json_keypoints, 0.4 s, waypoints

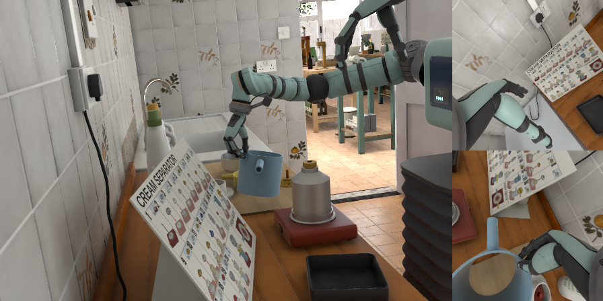R 579 -195 181, -28 -14 -95, 85 42 -31, 1, tips 12 30 105, 20 43 105, 4 44 106. L 444 380 451, 0 0 -100, -100 0 0, 81, tips 13 10 103, 18 -89 104, 3 -90 105. Base. Camera 747 1065 502, -9 -97 -23, -99 12 -10
{"right": {"points": [612.2, -177.5, 295.0, 570.3, -198.9, 184.1, 587.8, -190.3, 177.7], "thumb": [12.4, 30.4, 104.8], "index": [19.8, 43.4, 104.6], "middle": [4.0, 43.7, 105.6]}, "left": {"points": [443.8, 380.5, 570.6, 393.4, 380.4, 450.6, 494.0, 380.4, 450.5], "thumb": [12.7, 10.3, 103.3], "index": [17.8, -89.0, 104.3], "middle": [3.5, -89.5, 105.3]}, "base": [0.0, 0.0, 0.000]}

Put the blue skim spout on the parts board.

{"right": {"points": [622.7, -204.3, 250.0, 580.6, -226.0, 139.2, 598.2, -217.4, 132.8], "thumb": [10.4, 45.1, 99.6], "index": [18.5, 40.1, 103.0], "middle": [4.2, 36.4, 101.2]}, "left": {"points": [443.5, 380.6, 570.6, 393.1, 380.4, 450.7, 493.7, 380.5, 450.6]}, "base": [0.0, 0.1, 0.000]}
